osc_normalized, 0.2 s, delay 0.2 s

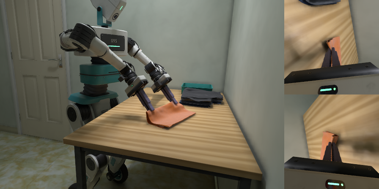R 499 -105 841, 67 -2 -74, -74 2 -67, 5. L 523 106 835, 68 -1 -74, 74 -2 68, 5. Base. Camera 997 -857 1120, -58 79 -22, 80 59 2

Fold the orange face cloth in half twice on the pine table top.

[-0.051, 0.001, -0.049, -0.004, -0.034, 0.001, 0.89, -0.049, 0.000, -0.046, -0.003, -0.031, 0.000, 0.96, 0.000, 0.000, 0.000]
